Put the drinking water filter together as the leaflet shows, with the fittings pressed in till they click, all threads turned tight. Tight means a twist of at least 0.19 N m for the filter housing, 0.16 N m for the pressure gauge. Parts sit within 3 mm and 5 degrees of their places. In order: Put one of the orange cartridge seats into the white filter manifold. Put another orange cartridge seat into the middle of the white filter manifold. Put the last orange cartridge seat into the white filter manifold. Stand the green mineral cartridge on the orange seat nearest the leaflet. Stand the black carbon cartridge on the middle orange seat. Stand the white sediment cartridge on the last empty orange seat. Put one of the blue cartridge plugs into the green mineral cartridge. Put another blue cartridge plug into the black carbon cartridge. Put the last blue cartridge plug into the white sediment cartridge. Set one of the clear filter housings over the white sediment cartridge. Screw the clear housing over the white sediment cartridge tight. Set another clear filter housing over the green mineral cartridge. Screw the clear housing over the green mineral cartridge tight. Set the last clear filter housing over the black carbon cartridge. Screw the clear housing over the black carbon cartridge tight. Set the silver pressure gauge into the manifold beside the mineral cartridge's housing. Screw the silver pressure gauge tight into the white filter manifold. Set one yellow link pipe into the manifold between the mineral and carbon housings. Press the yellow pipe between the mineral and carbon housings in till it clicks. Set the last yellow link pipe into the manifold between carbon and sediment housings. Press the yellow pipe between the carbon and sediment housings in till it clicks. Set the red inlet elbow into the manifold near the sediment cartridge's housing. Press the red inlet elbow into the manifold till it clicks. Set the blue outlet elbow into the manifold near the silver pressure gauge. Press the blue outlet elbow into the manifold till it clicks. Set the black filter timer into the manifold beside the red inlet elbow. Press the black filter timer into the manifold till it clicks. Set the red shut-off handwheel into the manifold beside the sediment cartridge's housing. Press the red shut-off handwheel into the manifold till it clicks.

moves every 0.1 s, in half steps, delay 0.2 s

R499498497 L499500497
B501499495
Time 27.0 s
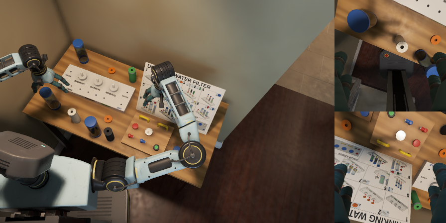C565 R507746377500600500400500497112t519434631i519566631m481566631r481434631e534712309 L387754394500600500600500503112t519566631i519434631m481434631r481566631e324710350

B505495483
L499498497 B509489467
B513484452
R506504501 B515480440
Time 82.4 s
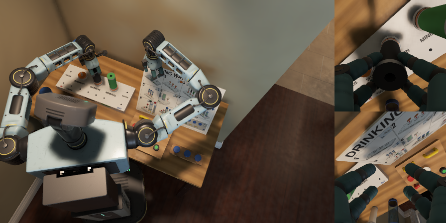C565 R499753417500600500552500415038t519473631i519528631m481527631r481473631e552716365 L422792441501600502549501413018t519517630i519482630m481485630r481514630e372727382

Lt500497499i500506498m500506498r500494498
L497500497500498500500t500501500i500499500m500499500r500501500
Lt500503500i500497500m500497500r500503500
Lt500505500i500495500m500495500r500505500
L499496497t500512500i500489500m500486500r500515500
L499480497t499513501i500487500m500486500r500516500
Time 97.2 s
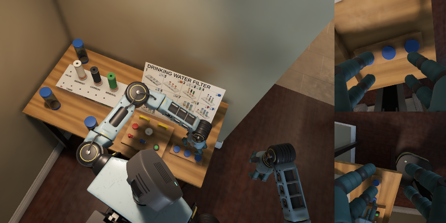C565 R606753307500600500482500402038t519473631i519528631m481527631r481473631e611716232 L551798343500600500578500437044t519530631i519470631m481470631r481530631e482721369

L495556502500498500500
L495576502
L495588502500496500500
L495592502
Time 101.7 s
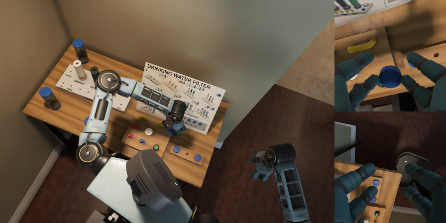C565 R606753307500600500482500402038t519473631i519528631m481527631r481473631e611716232 L520795370501600500579499439044t518530631i519470631m481477630r481524630e447717379

L386464593
L386462593e400498474
L386462593
L386462593501502503500
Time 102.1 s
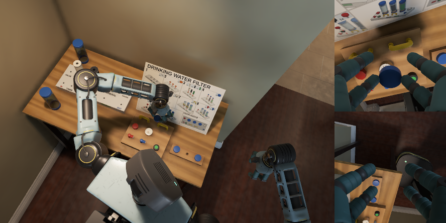C565 R606753307500600500482500402038t519473631i519528631m481527631r481473631e611716232 L502789386501600500578499438044t518530631i519470631m481477630r481524630e427717376

L386464593
L386464593
L388464593
L388464593
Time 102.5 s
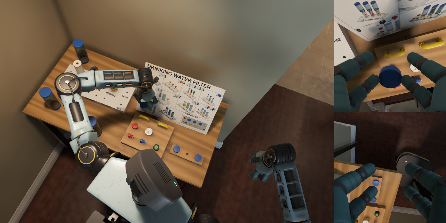C565 R606753307500600500482500402038t519473631i519528631m481527631r481473631e611716232 L485783401501600500578499437044t518530631i519470631m481477630r481524630e414718371

L386462593
L386462593
L386462593501502503500e489492491
L386464593e497492497
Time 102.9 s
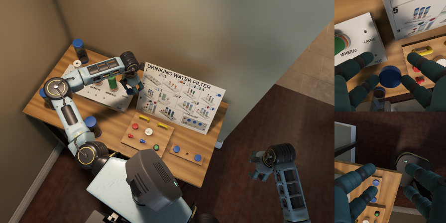C565 R606753307500600500482500402038t519473631i519528631m481527631r481473631e611716232 L467777416501600500578499437044t518530631i519470631m481477630r481524630e408720367

L389468592e507488503
L396478586e514494508
L423504563
L454528537
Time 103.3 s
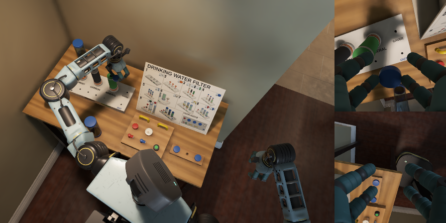C565 R606753307500600500482500402038t519473631i519528631m481527631r481473631e611716232 L450772431501600499577499437044t518530631i519470631m481477630r481524630e407719367

L478532515
hold
hold
hold
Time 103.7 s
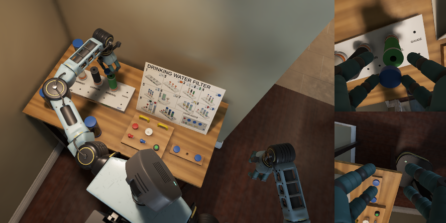C565 R606753307500600500482500402038t519473631i519528631m481527631r481473631e611716232 L444775436500600500577499437044t518530631i519470631m481477630r481524630e408720368

hold
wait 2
L502498496
hold
hold
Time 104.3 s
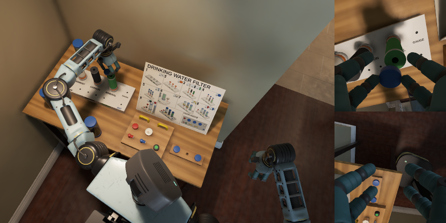C565 R606753307500600500482500402038t519473631i519528631m481527631r481473631e611716232 L444776436500600500577500437044t518530631i519470631m481477630r481524630e408720368

hold
L511512500
L519524502502500501500
L521534502
L515534500
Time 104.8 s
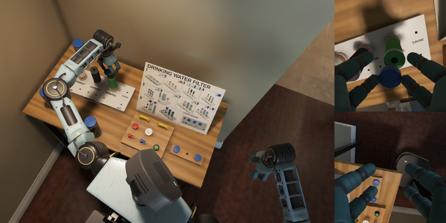C565 R606753307500600500482500402038t519473631i519528631m481527631r481473631e611716232 L445777436500600500577500437044t518530631i519470631m481477630r481524630e409720368

L507532499
L502528496
L499520497
L499510497
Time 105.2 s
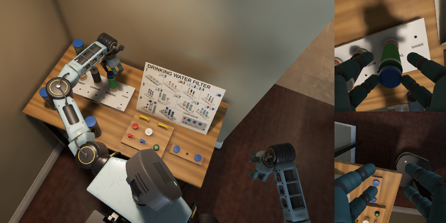C565 R606753307500600500482500402038t519473631i519528631m481527631r481473631e611716232 L448783436499600501577501437044t518530631i519470631m481477630r481524630e410721369

hold
hold
R507500509500502500500 Lm500503499r500497499
R516500524500506500500 Lm500501500r500501500
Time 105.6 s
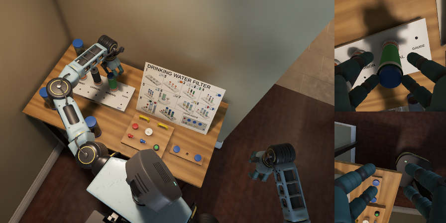C565 R606753307500600500482500402038t519473631i519528631m481527631r481473631e611716232 L448784436499600501577501437044t518530631i519470631m481477630r481524630e410722369

R530500548500510500500 Lt500502500i500498500m500498500r500502500
R540500563500514500500 Lt500503500i500497500m500496500r500504500
R540500563501514498500 Lr500503500
R533498551503510499500 L499496497m500495500r500505500
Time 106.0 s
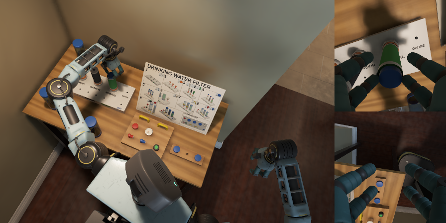C565 R610753313500600499478499403038t519473631i519528631m481527631r481473631e612714238 L448784436499600501577501437047t518532631i519469631m481475630r481526630e410722369

R520498530503506499500 L500478496m500495501r500505501
L503454493m500495501
L523430477r500503501
L546418459500498500500
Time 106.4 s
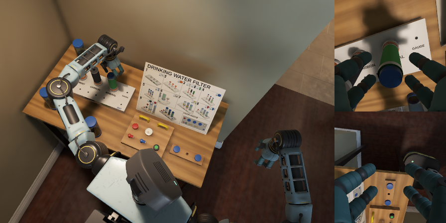C565 R614753320500600500473500404038t519473631i519528631m481527631r481473631e612713244 L448781436500600501577501437049t518533631i519467631m481469631r481531631e410721369

L575434437500496500500
L596460419m500499500r500501500
L607484409500496500500e511484505
L614494403498496499500e518482508
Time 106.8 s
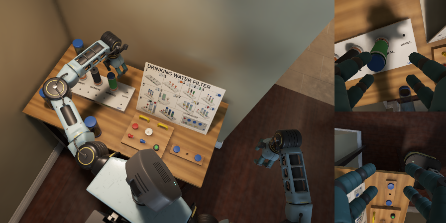C565 R614753320500600500473500404038t519473631i519528631m481527631r481473631e612713244 L457771428499600502578501438049t518533631i519467631m481468631r481532631e409719368

L614498401498496499500
L614500401498496499500
L614500401498496499500
L615500399498496499500
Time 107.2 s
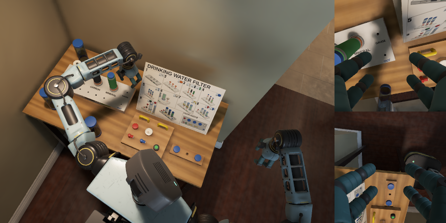C565 R614753320500600500473500404038t519473631i519528631m481527631r481473631e612713244 L476771413499600502580502439050t518533631i519467631m481467631r481533631e412716369

L615500399496494498500e566472524
L614500401
L614500401499494497500
L614500401499496497500
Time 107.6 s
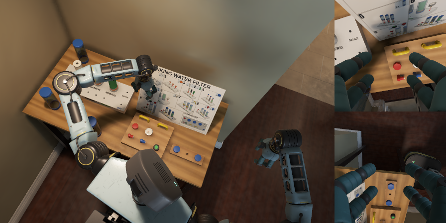C565 R614753320500600500473500404038t519473631i519528631m481527631r481473631e612713244 L494771398499600501581502442050t518533631i519467631m481467631r481533631e422712373

L614500401499496497500
L615502399499496497500
L615502399498496499500e613478505
L615500399498496499500e616478498
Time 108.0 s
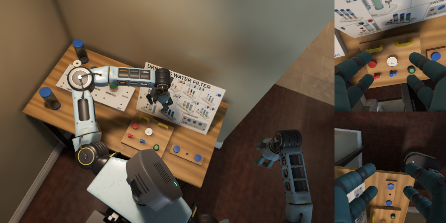C565 R614753320500600500473500404038t519473631i519528631m481527631r481473631e612713244 L512770382499600501583502444050t518533631i519467631m481467631r481533631e436708376

L614500401496496498500e622482489
L614500401497494497500
L614506401
L614510401499496497500
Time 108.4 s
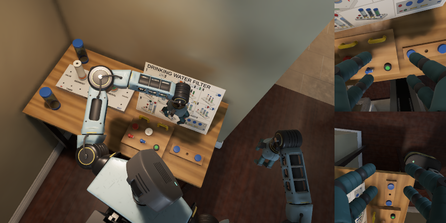C565 R614753320500600500473500404038t519473631i519528631m481527631r481473631e612713244 L531770367499600501584501446050t518533631i519467631m481467631r481533631e456705375

L611524404499496497500
L608540407499496497500
L599564412499496497500
L586586422499496497500
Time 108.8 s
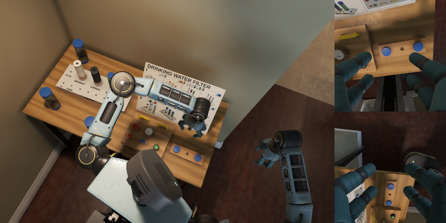C565 R614753320500600500473500404038t519473631i519528631m481527631r481473631e612713244 L549773352499600501585501448050t518533631i519467631m481467631r481533631e476706369

L569608436
L552624450
L533636469e555572469
L519638480e539572475
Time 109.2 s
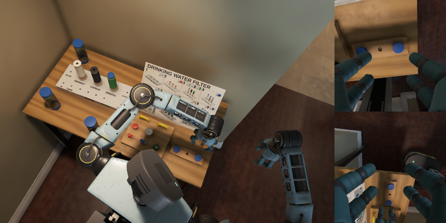C565 R614753320500600500473500404038t519473631i519528631m481527631r481473631e612713244 L562792340499600500586501449050t518533631i519467631m481467631r481533631e490715362

L508620491e525562482
L502594494
L500556496
L497528497
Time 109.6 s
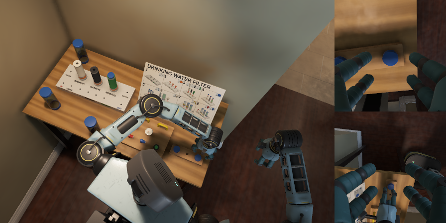C565 R614753320500600500473500404038t519473631i519528631m481527631r481473631e612712244 L564809339499600500586501449050t518533631i519467631m481467631r481533631e496726358

hold
hold
hold
hold
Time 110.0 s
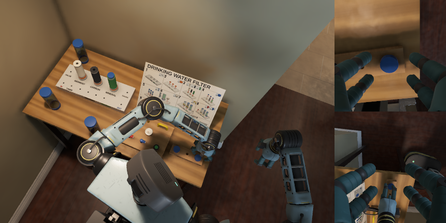C565 R614753320500600500473500404038t519473631i519528631m481527631r481473631e612712244 L564812338500600500586500449050t518533631i519467631m481467631r481533631e496727358

hold
hold
L496498500
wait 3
L497512501
L497526501t500496499i500506499m500506499r500494499
L497542501t500497500i500503500m500503500r500497500
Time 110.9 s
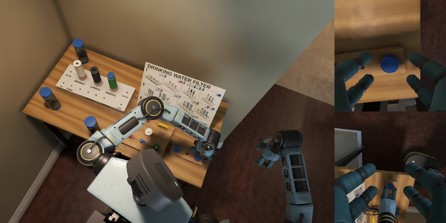C565 R614753320500600500473500404038t519473631i519528631m481527631r481473631e612712244 L564813338500600500586500449049t518533631i519467631m481467631r481533631e496727358

L497550501t500496499i500506499m500506499r500494499
L497544501t500500501i500500501m500500501r500500501
L497534501
hold
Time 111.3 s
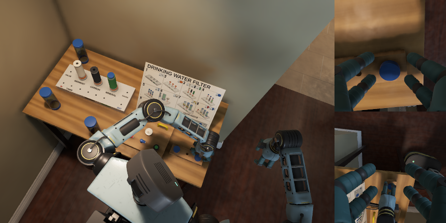C565 R614753320500600500473500404038t519473631i519528631m481527631r481473631e612712244 L564820339500600500586500449041t518529630i519472630m481472630r481528630e497732357

L496508498i500499500m500499500r500501500
hold
hold
hold
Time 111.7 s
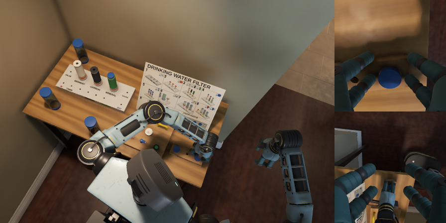C565 R614753320500600500473500404038t519473631i519528631m481527631r481473631e612712244 L564822339500600500586500449044t518531631i519470631m481470631r481530631e497734356

Lm500504500r500495500
Lr500497501
Lm500507499r500493499
Lm500507499r500493499
Lm500507499r500493499
Lm500507499r500493499
